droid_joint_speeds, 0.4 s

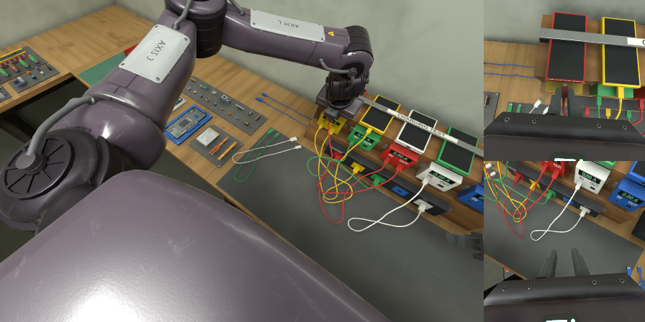R joints 87 76 -85 121 -70 -4 100, 466 -266 1014, 30 21 -93, 55 -84 -1, 28. L joints 97 26 -107 83 -60 -17 145, 655 108 994, 51 0 -86, 0 -100 0, 11. Torso joints 776. Base. Camera 109 41 1471, 40 33 -85, 63 -78 0

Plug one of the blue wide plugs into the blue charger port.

[0.00, -0.02, 0.00, -0.02, 0.00, 0.00, -0.01, 0.74, -0.02, -0.06, 0.00, -0.15, 0.03, 0.05, -0.08, 1.00, 0.000, 0.000, 0.000, 0.000]
